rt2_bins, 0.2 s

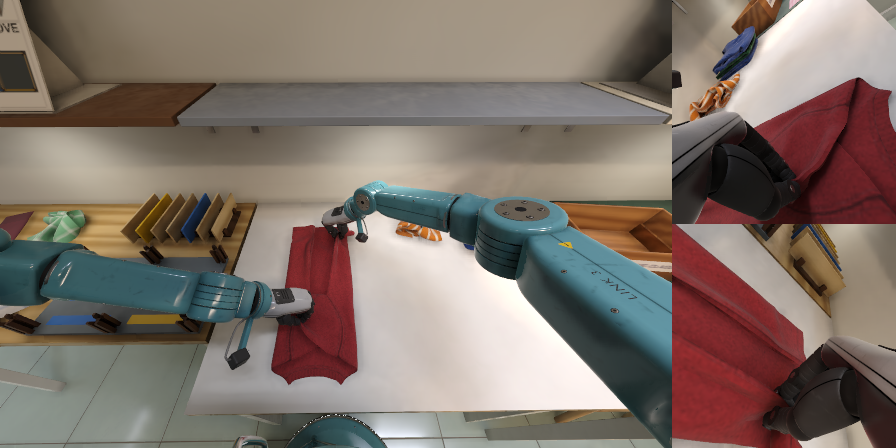R 626 -5 807, 16 -11 -98, 38 92 -5, 0, tips 15 37 125, 22 49 125, 5 47 126. L 358 85 816, 0 0 -100, -48 88 0, 0, tips 15 -43 122, 16 -57 125, 4 -54 123. Base. Head 0 46. Camera 159 0 1338, 70 0 -72, 0 -100 0

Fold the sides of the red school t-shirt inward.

0 127 128 127 125 128 126 255 128 128 128 128 128 128 128 128 128 128 130 125 128 128 127 255 128 128 128 128 128 128 128 128 128 128 128 128 128 128
